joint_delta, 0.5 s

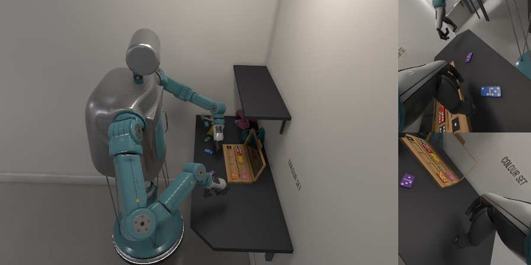R joints 25 57 -44 132 26 -69 47, 402 -216 73, 0 0 -100, 97 25 0, 23, tips 16 21 106, 16 73 108, 6 44 74. L joints 39 42 -49 105 73 -66 -39, 417 134 48, 0 0 -100, -14 99 0, 22, tips 17 -21 106, 17 -73 107, 6 -43 74. Torso joints 309. Base. Camera 322 -902 961, 0 79 -61, 100 2 3

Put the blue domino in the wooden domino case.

R500500500500500500500501t500500500i500500500m500500500 L530497477458605419290500t500500500i499500500m500500499
